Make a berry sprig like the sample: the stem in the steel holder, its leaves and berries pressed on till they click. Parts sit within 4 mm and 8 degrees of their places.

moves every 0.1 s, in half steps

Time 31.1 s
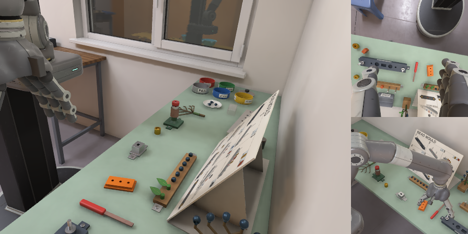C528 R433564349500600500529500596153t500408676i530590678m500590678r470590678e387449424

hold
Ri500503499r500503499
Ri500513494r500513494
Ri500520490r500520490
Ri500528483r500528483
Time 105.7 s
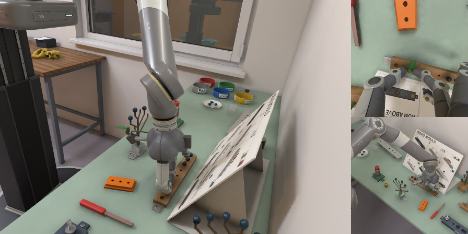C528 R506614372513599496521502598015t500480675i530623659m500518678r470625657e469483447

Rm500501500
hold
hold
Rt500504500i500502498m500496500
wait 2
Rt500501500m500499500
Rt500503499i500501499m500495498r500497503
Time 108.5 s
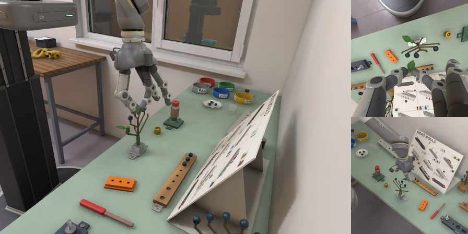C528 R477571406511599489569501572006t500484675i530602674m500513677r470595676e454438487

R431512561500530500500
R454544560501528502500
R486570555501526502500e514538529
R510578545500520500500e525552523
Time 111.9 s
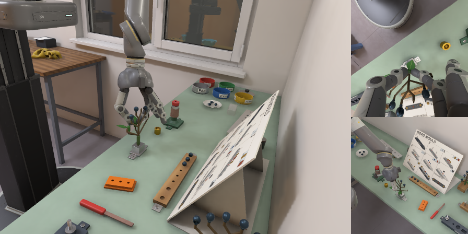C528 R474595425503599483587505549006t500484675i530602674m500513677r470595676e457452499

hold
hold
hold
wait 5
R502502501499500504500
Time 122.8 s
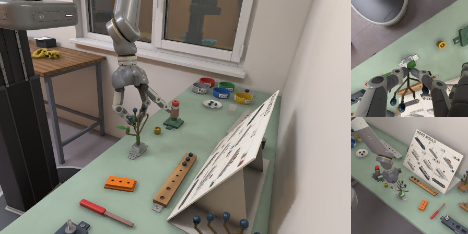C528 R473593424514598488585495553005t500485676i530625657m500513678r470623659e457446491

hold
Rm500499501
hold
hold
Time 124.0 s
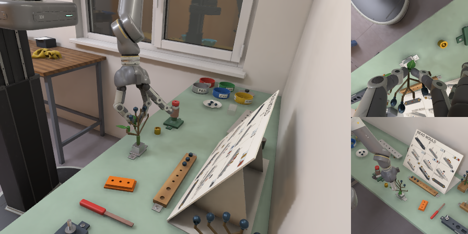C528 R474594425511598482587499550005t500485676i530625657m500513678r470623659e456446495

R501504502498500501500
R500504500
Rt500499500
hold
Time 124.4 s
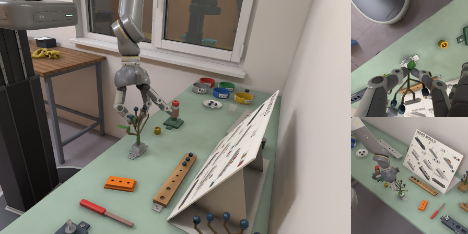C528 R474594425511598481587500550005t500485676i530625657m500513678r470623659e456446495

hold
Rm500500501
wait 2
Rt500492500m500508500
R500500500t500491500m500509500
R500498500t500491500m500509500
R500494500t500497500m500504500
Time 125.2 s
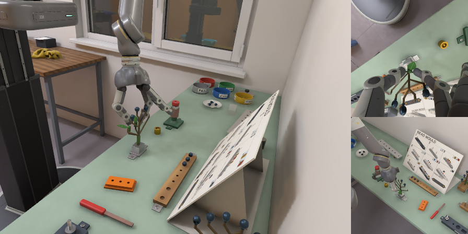C528 R474594426511598481587500550021t500477676i530625657m500521678r470623659e455446495

R500488500
R499482502t500501500m500499500e491486506
R497476503e487480505
R495468505t500501500m500498500e481470505
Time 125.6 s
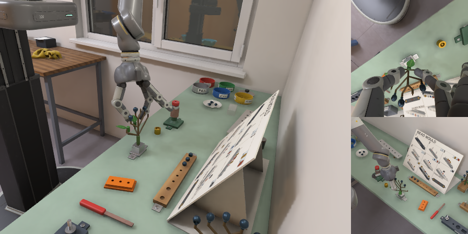C528 R473590426511598481587500550022t500476676i530625657m500522678r470623659e454443496

R496454507m500499500e472456503
R496444509e465448507
R494448508
R495460505
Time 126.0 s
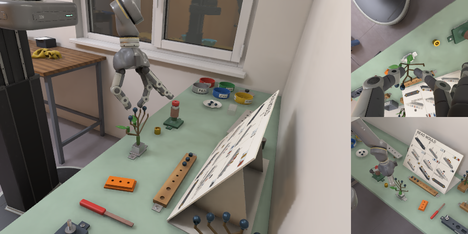C528 R472579428511598481587500550021t500477676i530625657m500521678r470623659e446433497

R499480502
R500494500
hold
hold
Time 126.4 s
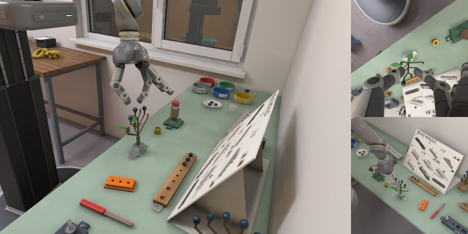C528 R472576428511598481587500550021t500477676i530625657m500521678r470623659e444430498

hold
Rt500490504m500510503
Rt500468507m500532506
Rt500444504m500550504
Rt500444498m500558497
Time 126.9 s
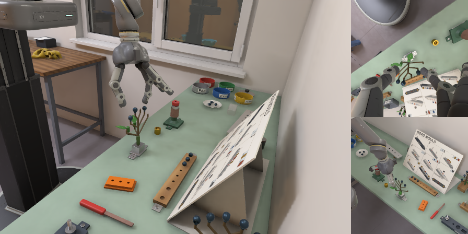C528 R472576428511598481587500550074t500452683i530625657m500549684r470623659e444430498

Rt500455493m500542494r500503497
Rt500476493
Rt500488496m500508497
hold
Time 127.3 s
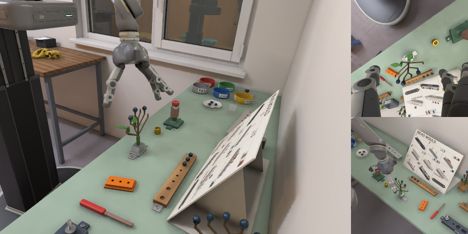C528 R472576428511598481587500550153t500410677i530625657m500590679r470622659e444430498

R500498500t500501499m500497500r500502498
R499488502t500511500m500488500
R501478502
R513476493501494502500t500510499m500490499
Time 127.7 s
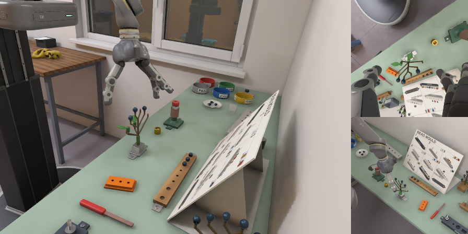C528 R472575428511598481587500550144t500415677i530625657m500582679r470622660e443428498

R528480480501486502500t500508499m500490499
R548496469501472504500t500507499m500489499
R556514462500456506500t500506500m500489500
R555526465500450508500t500507500m500488500
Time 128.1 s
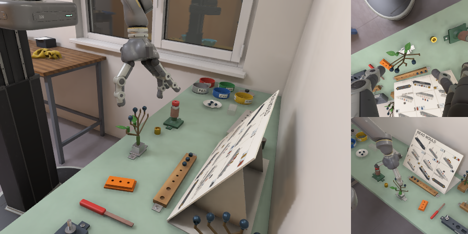C528 R480572424512598483577502563121t500425676i530625657m500569678r470621660e447431494

R550528470502450508500t500507499m500487500
R547530473502450506500t500508499m500488500
R545532474502450506500t500508499m500488500
R541532475502450506500t500509500m500488496
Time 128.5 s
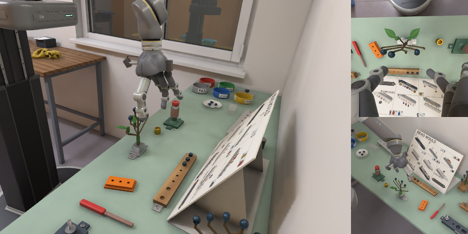C528 R492580417510599489542505590096t500434676i530625657m500553678r470621660e455440485

R541532477503452505500t500509500m500488491
R540534477502452506500t500510500m500487485
R538536478502450506500t500510500m500488486e527546468
R538538478502450506500t500510500m500489491
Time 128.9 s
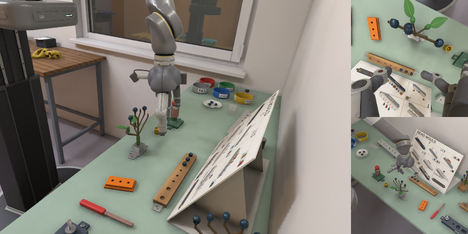C528 R501588412508600495504505600069t500444676i530625657m500536664r470621660e462449477

R537538476502450506500t500511494m500489496
R537540476502450506500t500512489m500490499
R537544476502450506500t500512485m500495499
R539548475502452506500t500513487m500495500
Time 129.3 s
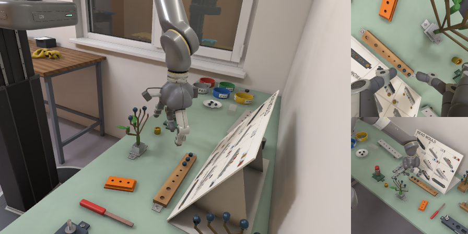C528 R509597406504600498466503594043t500459666i530625657m500524660r470621660e467461468

R538552473502454506500t500510491m500496500
R534554472501462504500t500508496
R526552474501474502500t500506499
R516540481500488500500t500505501
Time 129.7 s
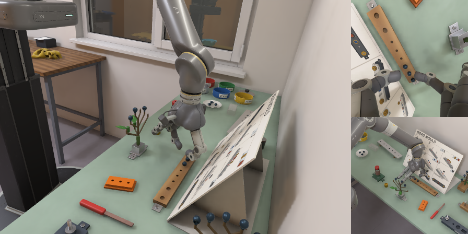C528 R517609401499600500440500580028t500470657i530625657m500521660r470621660e469476459

R509528487t500507501
R505518495499500498500
R502512499t500501500
R498506501t500500499i500498502m500497499r500502498
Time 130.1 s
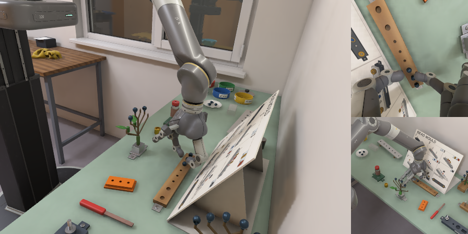C528 R518613399500600500439500579022t500475658i530625657m500521660r470621660e470481457

Rt500502500i500499500m500500501r500503497
Rt500501499i500499501m500498499r500503497
Rt500502500i500501499m500501500r500505496
Rm500501500
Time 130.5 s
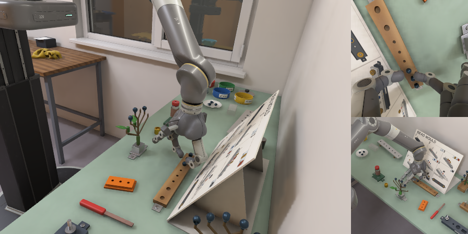C528 R518614399500600500439500579020t500476657i530624657m500519659r470621660e470480457

hold
hold
R502508499
R502516499
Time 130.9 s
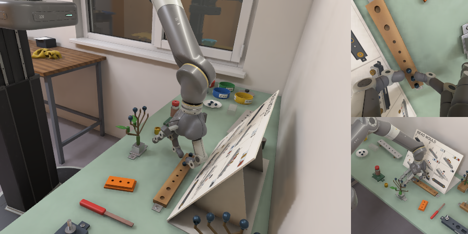C528 R518614399500600500439500579020t500477658i530625657m500520660r470625657e470481457

R502518499
R502516501
R501512502
R500510500
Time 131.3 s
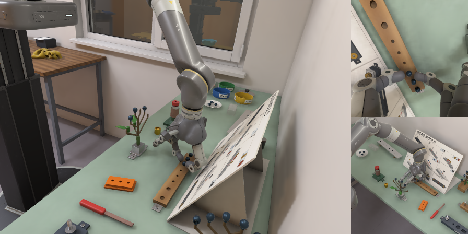C528 R518618399500600500439500579020t500477658i530625657m500520660r470625657e470484456

R500506500
R500504500
R500502500
hold
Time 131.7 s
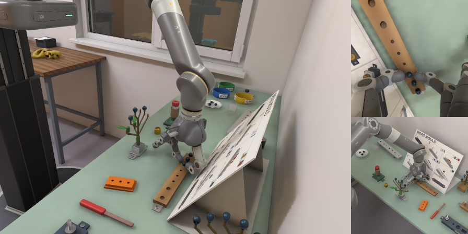C528 R518619399500600500439500579020t500477658i530625657m500520660r470625657e470485456

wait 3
Rt500505500m500495500
hold
Rm500495500
Rt500504500m500496500
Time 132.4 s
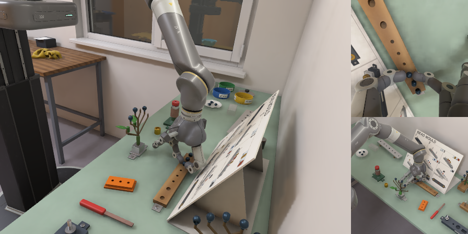C528 R518619399500600500439500579012t500481658i530625657m500516660r470625657e470485456

Rt500499500m500499500
Rt500500499i500498502m500497498r500497502
Rt500501498i500493506m500495497r500493506
Rr500493506
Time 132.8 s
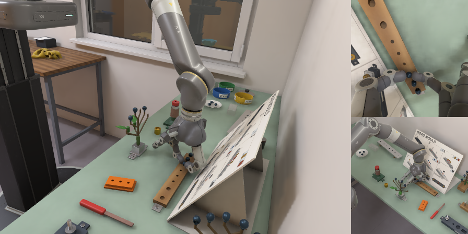C528 R518619399500600500439500579011t500481658i530624658m500515660r470623658e470485456

R501494502t500503499i500492506m500495498r500492506
R501484502i500492506r500492506
R499472513t500503499i500492506r500492506
R499466527t500504499i500492505r500492505
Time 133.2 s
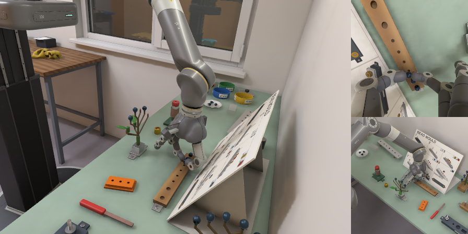C528 R518616400500600500439500579010t500481657i530613666m500514659r470613666e470482457

R498452546i500492505r500492505
R490438565498500501500i500492505m500495498r500492505
R480428573i500492505r500492505
R467428573i500492504r500492505
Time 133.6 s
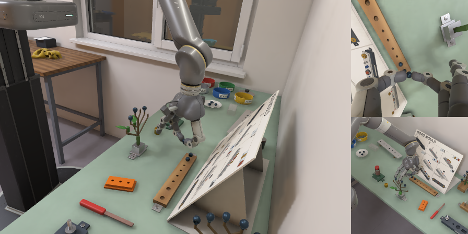C528 R516603413501600499439501579009t500482658i530603673m500514660r470603672e468468470

R455434566499500502500
R442440563
R428446558i500496501r500499500
R417456547499500502500
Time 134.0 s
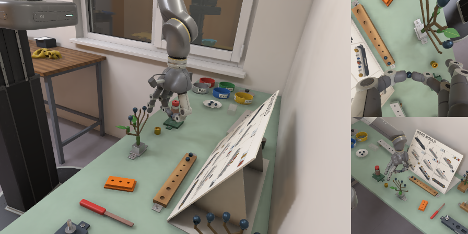C528 R504589427501600498439502579009t500482658i530597675m500514660r470598676e461450484

R414472533
R421488521r500498500
R438502508
R462512498
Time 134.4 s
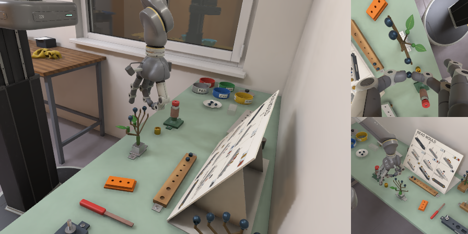C528 R487586432500600497439502579009t500482658i530594676m500514660r470596676e455440488

R481514497
R493514498
R499510498
hold
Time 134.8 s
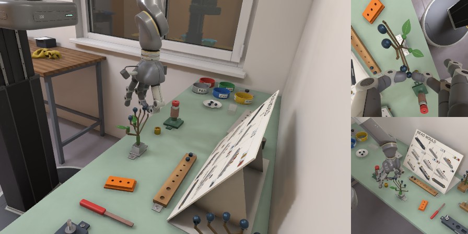C528 R484589432500600497439502579009t500482658i530594676m500514660r470595676e456441487

hold
hold
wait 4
R499500498498500501500
R499500498497500503500
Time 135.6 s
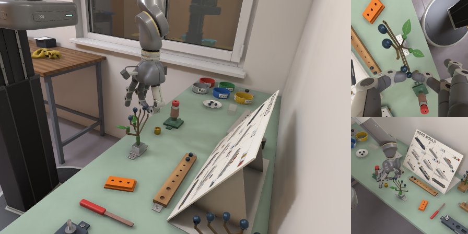C528 R484589432499600497439502579009t500482658i530594676m500514660r470595676e456441487

hold
R498502501
R498504499
hold
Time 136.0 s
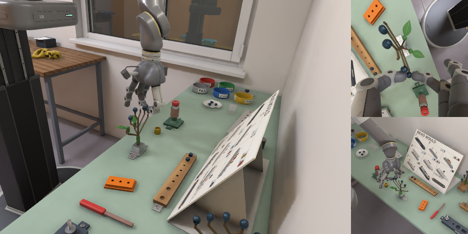C528 R484589431498600496439502579009t500482658i530594676m500514660r470595676e456442488

R500504500
R501506502
R502506501
R502506501
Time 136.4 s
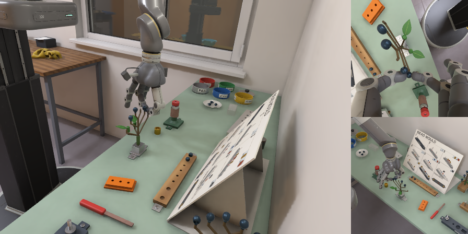C528 R484590432498600496439502579009t500482658i530594676m500514660r470595676e457443488

R502504501
R502504501
R502506501
R502506501
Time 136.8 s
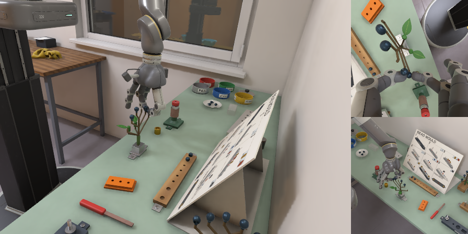C528 R485591432498600496439502579009t500482657i530594676m500514660r470595676e457444488

R502504501
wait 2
R502502501t500501499m500497499
R502500501t500500501m500499500
Rt500498500m500501500
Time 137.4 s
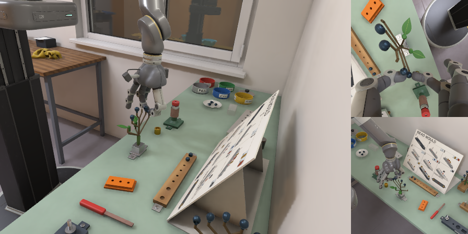C528 R485591432498600496439502579010t500481657i530594676m500515660r470595676e457444488

R501496502t500497500m500503500
R501488502t500496500m500504500
R504480501i500502499m500504500r500502499
R520474497i500513494m500503500r500513493
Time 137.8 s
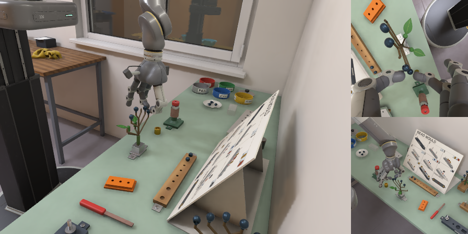C528 R486588432498600496439502579018t500478657i530595675m500519660r470596675e456442489

R539478492i500520489m500502500r500520489
R566498483r500518490
R585518476502500499500i500515489r500514490
R589536468i500512491r500510492
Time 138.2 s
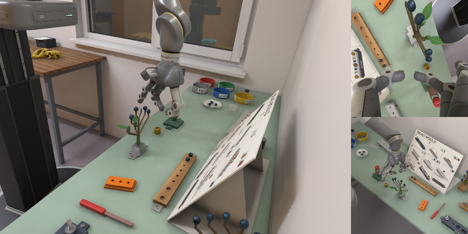C528 R499588429498600497439502579020t500477657i530614665m500520660r470616664e459448487

R581548460503500497500r500508493
R569558455i500506496
R561564449
R549570444503500497500
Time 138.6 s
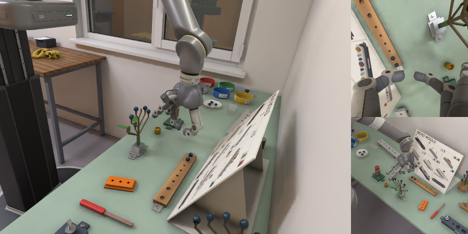C528 R516602418498600498439500579020t500477657i530624657m500520660r470624657e467465476

R538572440
R524564440501500496500
R512554449
R504540470i500500499
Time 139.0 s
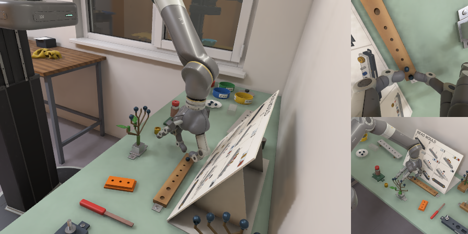C528 R521615407499600500439500579020t500477657i530624657m500520660r470624657e470481462

R502528485
R501516496i500501499
R498512499
hold
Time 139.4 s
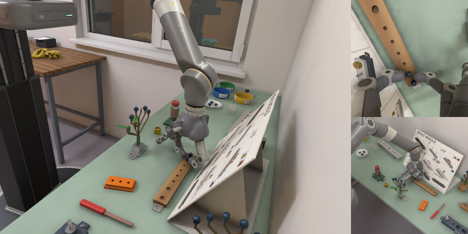C528 R521619406500600500439500579020t500477657i530625656m500520660r470624657e470485460

R500502500
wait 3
Rt500505500m500495500
hold
hold
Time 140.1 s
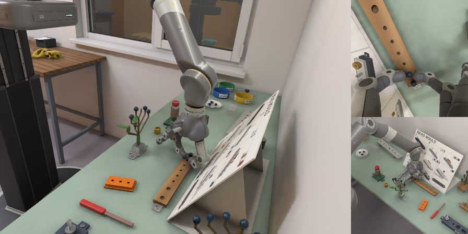C528 R521619406500600499439501579016t500479657i530625657m500518660r470624657e470485460

Rt500504500m500496500
hold
Rt500499500i500499501m500498499
Rt500500498i500494505m500496497r500495505
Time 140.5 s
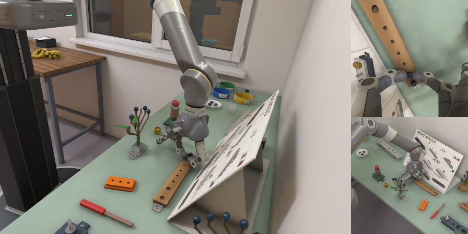C528 R521619406500600499439501579010t500482658i530625657m500515660r470624657e470485460

Rt500501498i500493506m500495497r500493506
R500494500t500503498i500493506m500494497r500493506
R500482500i500492506m500495498r500490508
R502468499i500492506r500493505
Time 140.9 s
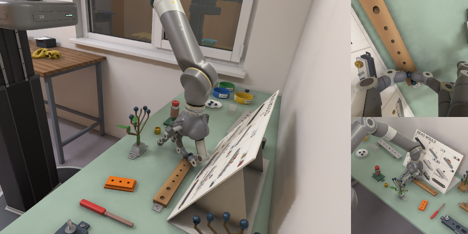C528 R521617406500600499439501579009t500481657i530617664m500513659r470614666e470483461

R502454501t500503499i500492506r500495503
R503434503i500492505r500497502
R499412504i500492505r500496502
R491398504502500499500i500492505r500495503
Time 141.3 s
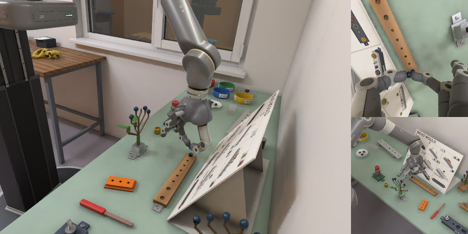C528 R522603406501600499439501579009t500482657i530607670m500513659r470608670e469472464

R478398504t500503499i500492504
R462404504r500495503
R445412502
R428428500i500496502
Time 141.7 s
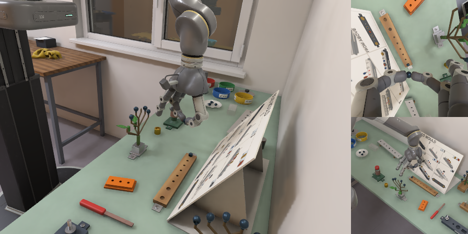C528 R514582407502600500439501579009t500482657i530599675m500514659r470602673e464453469

R414446496
R403466494
R397486492
R397508492
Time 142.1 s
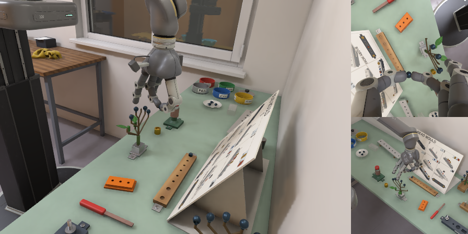C528 R493573406502600500439501579009t500482657i530596676m500514659r470601674e457438471

R399526491502500499500
R413538492
R433546491
R459544492
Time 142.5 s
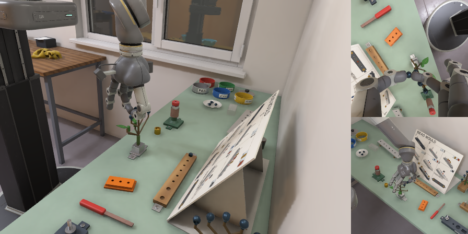C528 R475580404502600501439501579009t500482657i530595676m500514659r470601674e456436465

R482536494
R493526498
R498516499
R500508500
